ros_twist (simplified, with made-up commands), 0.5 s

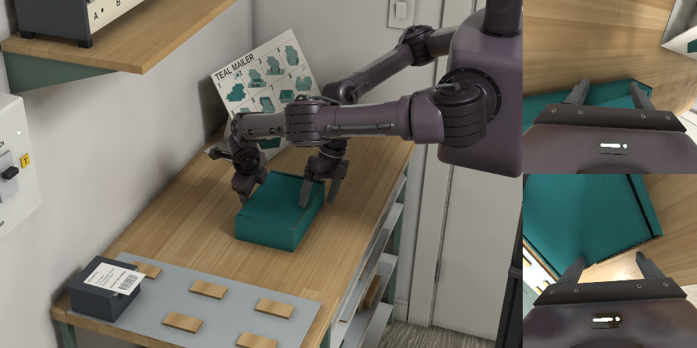R 447 -24 64, 14 28 -95, -39 -87 -32, 95. L 622 -8 55, 10 -43 -90, -3 -90 43, 75. Base. Camera -167 1568 1199, 37 -76 -53, -90 -43 -1

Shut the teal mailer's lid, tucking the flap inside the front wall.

right_twist: {linear: {x: 0.012, y: -0.036, z: 0.106}, angular: {x: -0.06, y: -0.04, z: 0.20}}
right_gripper: {position: 0.055}
left_twist: {linear: {x: 0.011, y: 0.057, z: 0.141}, angular: {x: 0.08, y: -0.07, z: 0.00}}
left_gripper: {position: 0.035}
cmd_vel: {linear: {x: 0.000, y: 0.000}, angular: {z: 0.000}}
